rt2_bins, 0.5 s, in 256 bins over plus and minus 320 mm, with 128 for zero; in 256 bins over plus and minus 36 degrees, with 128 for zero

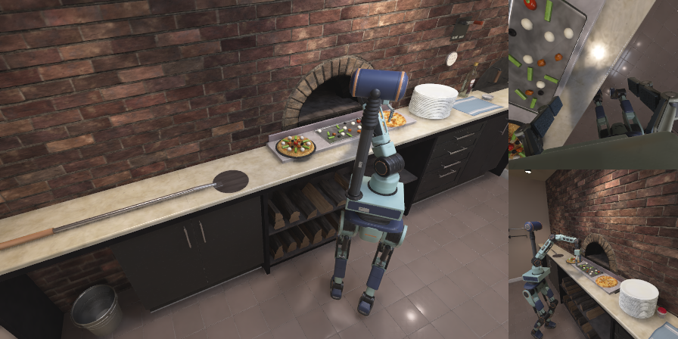R 549 76 160, -1 -1 -100, -1 -100 1, 138. Base. Camera -1257 169 1030, 73 32 -60, 37 -93 -5

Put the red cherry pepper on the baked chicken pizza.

0 128 128 128 128 128 128 0 141 123 143
